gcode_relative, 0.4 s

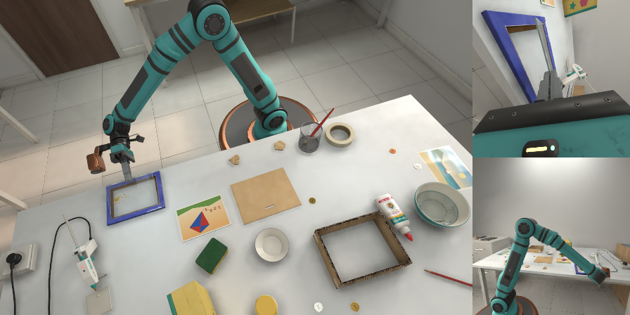R 471 -590 56, 91 23 -34, 33 8 94, 1. Base. Camera 998 -122 890, -56 -5 -82, 5 99 -10

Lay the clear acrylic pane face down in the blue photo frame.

G91 G1 X0.6 Y-0.1 Z-2.9 A0.0 B0.0 C0.0 S26.0
